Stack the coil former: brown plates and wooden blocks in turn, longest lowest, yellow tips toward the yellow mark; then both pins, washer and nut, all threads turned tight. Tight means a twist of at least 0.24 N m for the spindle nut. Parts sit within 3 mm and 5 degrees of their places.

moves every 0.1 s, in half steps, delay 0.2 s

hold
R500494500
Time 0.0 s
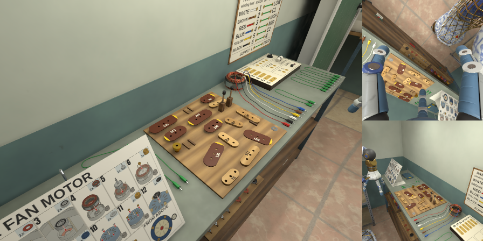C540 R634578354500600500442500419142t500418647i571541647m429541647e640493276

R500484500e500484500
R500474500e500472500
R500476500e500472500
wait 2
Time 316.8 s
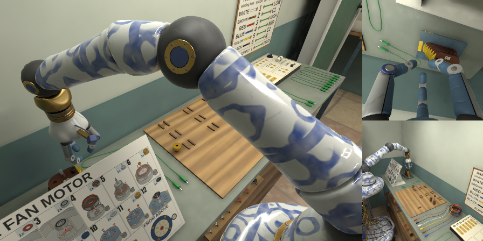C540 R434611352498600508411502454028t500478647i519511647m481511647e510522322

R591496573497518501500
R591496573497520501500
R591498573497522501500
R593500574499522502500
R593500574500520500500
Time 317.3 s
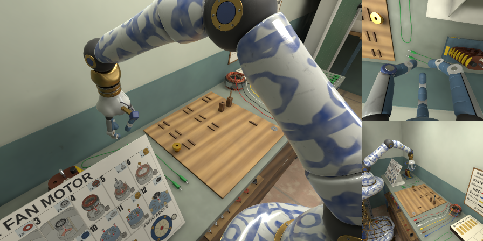C540 R459609372497600506405499469028t500478647i519511647m481511647e526514330

R591498573499520502500
R589500572499522502500
R591500573499522502500
R591500573499520502500
R591500573499520502500
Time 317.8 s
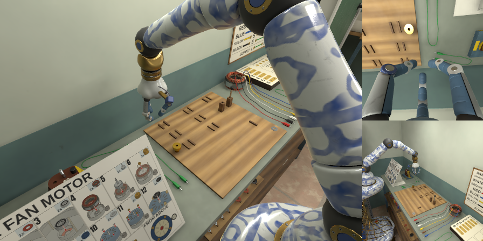C540 R484609392497600506401497489028t500478647i519511647m481511647e538513336

R593500574499520502500
R593498574499520502500
R591500573501522503500
R589500572501522503500
R591502573501520503500
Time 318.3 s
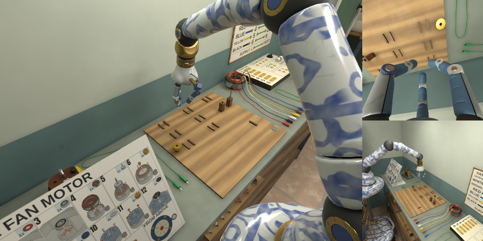C540 R508609413495600505400495508028t500478647i519511647m481511647e549517344

R593502574501518503500
R591506573500514500500
R590510570500512500500
R580516563502508501500
R567522554502504501500
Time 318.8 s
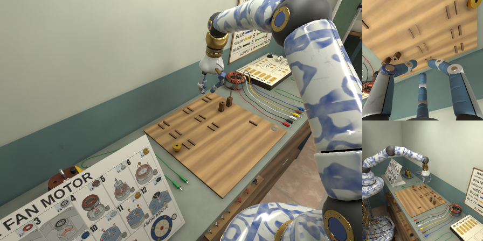C540 R533610433494600505403493525028t500478647i519511647m481511647e559530354

R543526535
R522528518
R508518506
hold
hold
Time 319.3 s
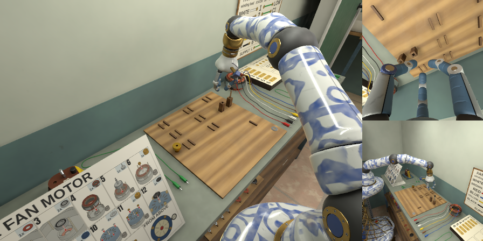C540 R546617443494600506404492527028t500478647i519511647m481511647e562543360

hold
hold
hold
B499494500
B497484500
B494474500
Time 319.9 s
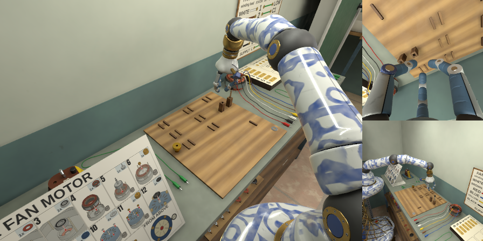C540 R547616444494600506404493527028t500478647i519511647m481511647e563542360

B493467500
B492465500
B493467500
B494473500
B496482500
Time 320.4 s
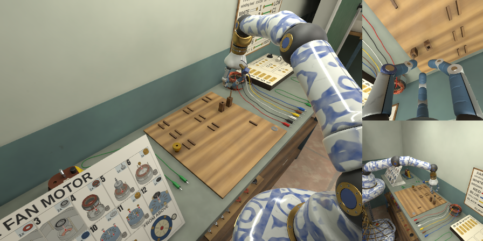C540 R559617455494600506404492527028t500478647i519511647m481511647e575542372

R498498499
hold
hold
hold
hold
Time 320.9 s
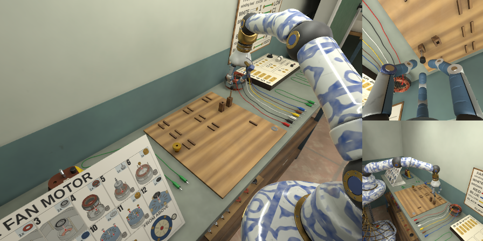C540 R562617458494600506404493527028t500478647i519511647m481511647e579542375

hold
R500502500
R498514499
R496526498
R497528501
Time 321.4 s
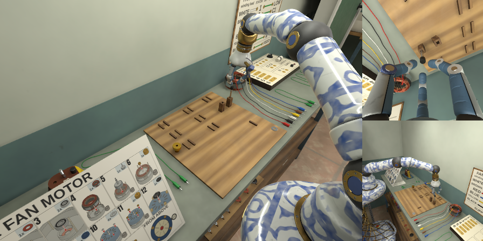C540 R563618458494600506404493527028t500478647i519511647m481511647e579543375

R500524500
R500520500
R500516500
hold
hold
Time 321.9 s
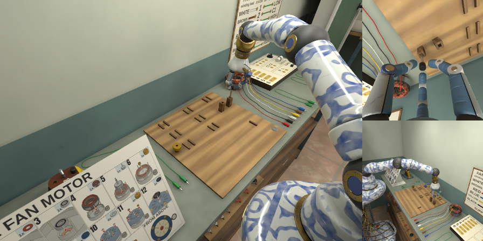C540 R562625458494600506404493527028t500478647i519511647m481511647e579545376

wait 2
Rt500503500i497498500m503498500
Rt500505500i496497500m505497500
Rt500505500i495497500
Rt500505500i495497500m505497500
Rt500505500i495497500m505497500
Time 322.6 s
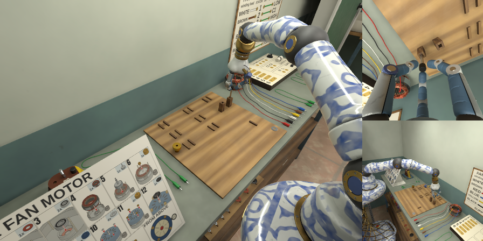C540 R562625458494600506404493527018t500483647i515508647m485509647e579545376

Rt500505500i495497500m505497500
Rt500501500i497499500m502499500
Rt500506497i492496495m508495495
Rt500511494i485492491m515491490
Rt500516491i481489487m520488486
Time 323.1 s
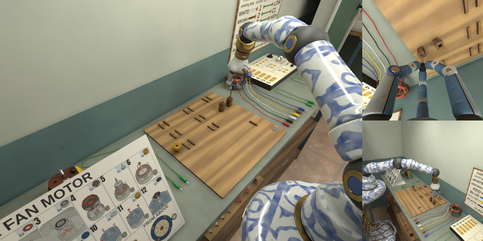C540 R562624458494600506404493527012t500486647i512507647m488507648e579545376

hold
Rt500514492m519489487
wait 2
R500480500
R500458500
R498438499
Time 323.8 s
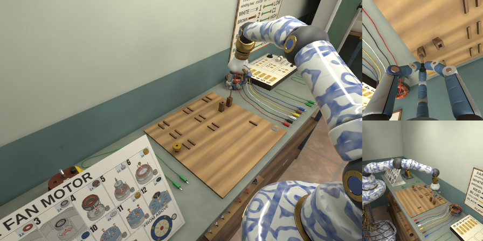C540 R562623458494600506404493527009t500487646i511506646m489506647e579545376

R498420499
R496404496
R489392490
R475394478
R459402466
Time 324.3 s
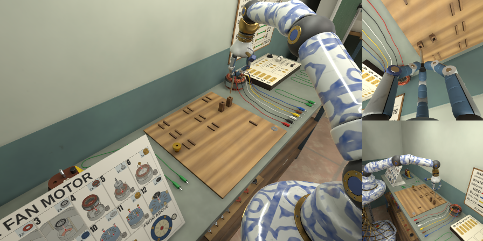C540 R560597457494600507404492527009t500487646i511506646m489506646e578537373

R440422450
R424444437
R415468432
R413484429
R409492427
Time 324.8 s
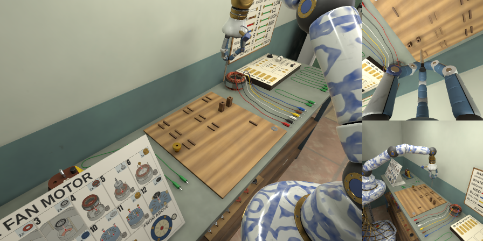C540 R542582442494600507404493528009t500487646i511506646m489506646e572518361

R410494425
R410496425
R411496428
R411496428
R409496427
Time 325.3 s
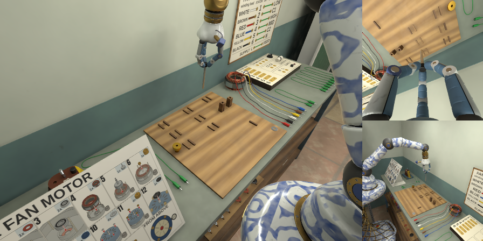C540 R520580423494600507404493528009t500487646i511506646m489506646e563507349

R410496425
R412496426
R411496428
R409496427
R409496427
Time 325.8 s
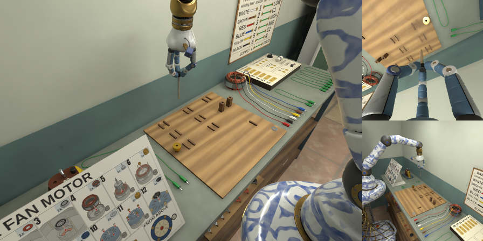C540 R493579401494600507404493528009t500487646i511506646m489506646e554504340

R410496425
R412496426
R411496428
R409496427
R409496427
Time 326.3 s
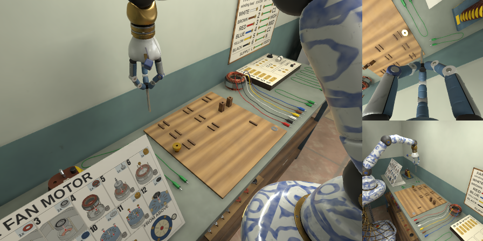C540 R471579383494600507404493528009t500487646i511506646m489506646e542507334

R411496428
R411498428
R412500426497500501500
R413500429
R420500437
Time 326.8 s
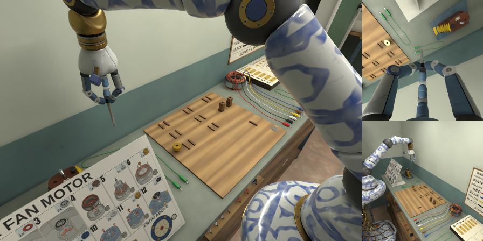C540 R446578362495600506404493528009t500487646i511506646m489506646e525517328

R431502447
R452506462
R475508478e466568483
Re488528492
hold
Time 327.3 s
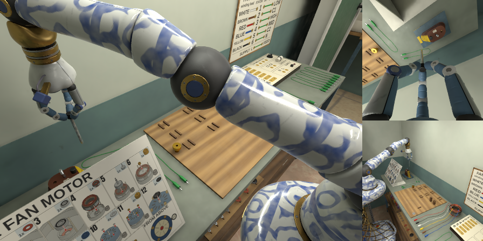C540 R430579349494600506404493528009t500487646i511506646m489506646e508540321

hold
hold
B501504500
B503514500
B506528500
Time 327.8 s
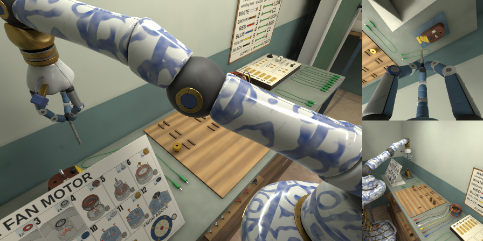C540 R430579349494600506404492528009t500487646i511506646m489506646e508541321

B508538500
B509542500
B508538500
B506528500
B503515500
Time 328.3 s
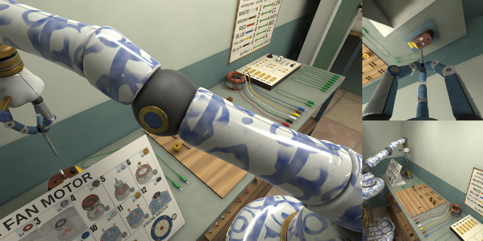C540 R414579334494600506404493527009t500487646i511506646m489506646e493541308

hold
R504498502
hold
hold
hold
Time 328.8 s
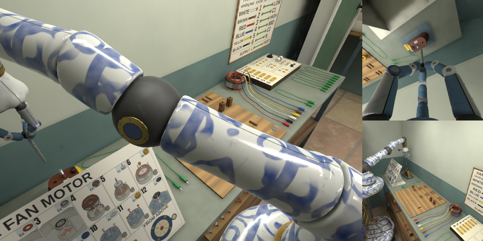C540 R413579333494600506404493528009t500487646i511506646m489506646e491541305

hold
R498518499e513468500
R496542498e521452499
R496560498
R496566500
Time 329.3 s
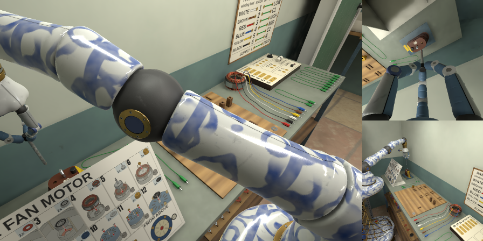C540 R413585333494600506404493528009t500487646i511506646m489506646e493536305

R496558500
R496540500
R498522499
Rm518490489
hold
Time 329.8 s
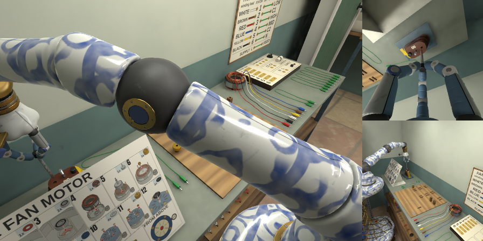C540 R412597333494600506404493528009t500487646i511506646m489506646e493535305

hold
R498508499
R499520497
R499524497
R500518500
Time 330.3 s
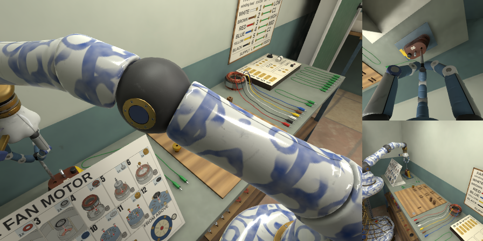C540 R412600332494600506404493528009t500487646i511506646m489507647e493535305

R502510501
hold
R500500500
hold
R500502500
R500516500
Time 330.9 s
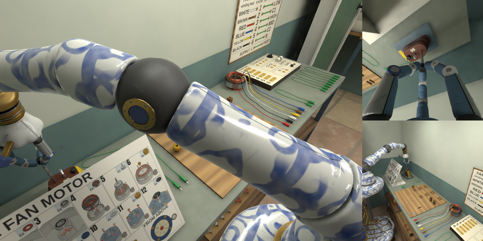C540 R412602332494600506404493528009t500487646i511506646m489507647e493535305

R500532500
R500542500
R500546500
R500546500
R500546500
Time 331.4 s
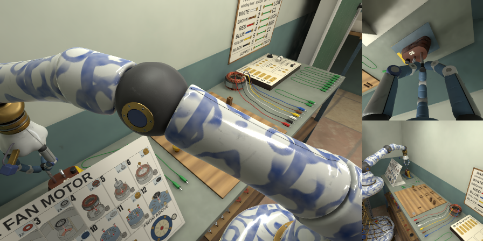C540 R412612332494600506404493528009t500487646i511506646m489507647e493537306

R500546500
R500542500
R500534500
R501526498
R500514500
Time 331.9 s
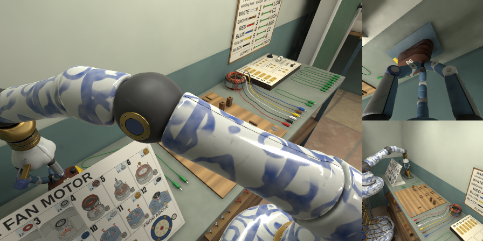C540 R412623332494600506404493527009t500487646i511506646m489507647e491541306

R500502500
hold
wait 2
Rt500508496i488494493m511493493
Rt500501499i498499499m502499499
Rt500499500i501500500m499500500
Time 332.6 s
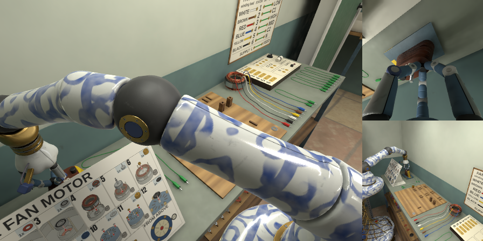C540 R412624332494600506404493527010t500487646i511506646m489507647e491541306

Rt500499500i501501500m499501500
Rt500499500i502501500m499501500
Rt500498500m498501500
Rt500497499i502501499m498501499
Rt500498500i502501500
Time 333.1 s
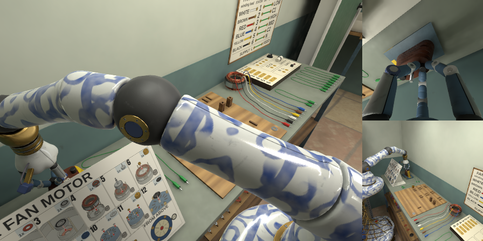C540 R412624332494600506404493527015t500485646i514508647m486508647e491541306

Ri502501500
Rm499501500
Rt500499500i501501500
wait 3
R502480501t500499500i501501500m499501500
R505456503
